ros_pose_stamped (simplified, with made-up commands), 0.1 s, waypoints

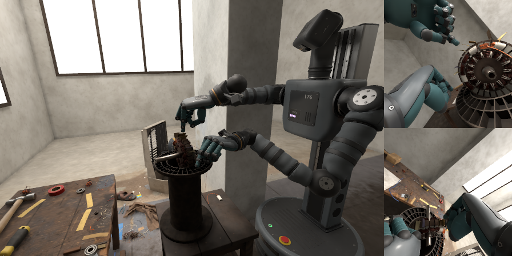R 576 -41 762, 33 -27 -91, 91 -18 38, 0, tips 21 44 80, 17 48 125, 6 44 75, -10 40 66, -22 39 60. L 558 48 670, 73 23 -64, -61 -19 -77, 0, tips 21 -44 80, 18 -47 124, 6 -44 75, -10 -40 66, -22 -39 60. Camera 732 533 935, -29 -92 -28, -95 31 -3
right_pose: {position: {x: 0.5761, y: -0.0413, z: 0.7621}, orientation: {x: 0.766, y: 0.606, z: 0.046, w: 0.212}}
right_gripper: {position: 0.0000}
right_thumb: {thumb_x: 0.0208, thumb_y: 0.0442, thumb_z: 0.0803}
right_index: {index_x: 0.0172, index_y: 0.0479, index_z: 0.1245}
right_middle: {middle_x: 0.0060, middle_y: 0.0439, middle_z: 0.0748}
right_ring: {ring_x: -0.0102, ring_y: 0.0403, ring_z: 0.0662}
right_little: {little_x: -0.0221, little_y: 0.0389, little_z: 0.0596}
left_pose: {position: {x: 0.5575, y: 0.0478, z: 0.6702}, orientation: {x: -0.730, y: 0.537, z: -0.250, w: 0.341}}
left_gripper: {position: 0.0000}
left_thumb: {thumb_x: 0.0209, thumb_y: -0.0438, thumb_z: 0.0804}
left_index: {index_x: 0.0177, index_y: -0.0473, index_z: 0.1244}
left_middle: {middle_x: 0.0060, middle_y: -0.0438, middle_z: 0.0747}
left_ring: {ring_x: -0.0097, ring_y: -0.0404, ring_z: 0.0661}
left_little: {little_x: -0.0224, little_y: -0.0386, little_z: 0.0596}

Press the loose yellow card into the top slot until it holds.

right_pose: {position: {x: 0.5783, y: -0.0451, z: 0.7569}, orientation: {x: 0.766, y: 0.606, z: 0.046, w: 0.212}}
right_thumb: {thumb_x: 0.0212, thumb_y: 0.0444, thumb_z: 0.0798}
right_index: {index_x: 0.0170, index_y: 0.0479, index_z: 0.1249}
right_middle: {middle_x: 0.0060, middle_y: 0.0434, middle_z: 0.0751}
right_ring: {ring_x: -0.0102, ring_y: 0.0403, ring_z: 0.0661}
right_little: {little_x: -0.0219, little_y: 0.0386, little_z: 0.0602}
left_pose: {position: {x: 0.5574, y: 0.0472, z: 0.6697}, orientation: {x: -0.728, y: 0.541, z: -0.251, w: 0.339}}
left_thumb: {thumb_x: 0.0215, thumb_y: -0.0443, thumb_z: 0.0803}
left_index: {index_x: 0.0173, index_y: -0.0472, index_z: 0.1242}
left_middle: {middle_x: 0.0057, middle_y: -0.0432, middle_z: 0.0765}
left_ring: {ring_x: -0.0098, ring_y: -0.0404, ring_z: 0.0660}
left_little: {little_x: -0.0224, little_y: -0.0386, little_z: 0.0595}
